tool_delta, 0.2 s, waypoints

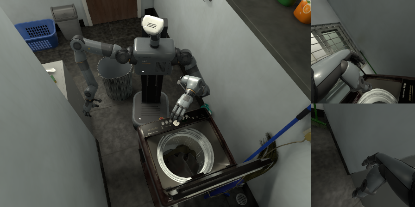R -449 1407 712, 16 96 21, -62 27 -74, 83, tips 17 -3 124, 28 96 125, 6 96 125, -17 96 121. L 157 972 476, -35 79 -50, 34 60 72, 63, tips 17 -7 124, 27 -86 124, 6 -86 125, -16 -87 121. Base. Camera 2153, 4 87 49, 100 -5 0

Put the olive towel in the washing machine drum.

R500500500500500500499t500500500i500500500m500499500r500500500 L499500500500500500499t500500500i500500500m500500500r500500500 B458502434
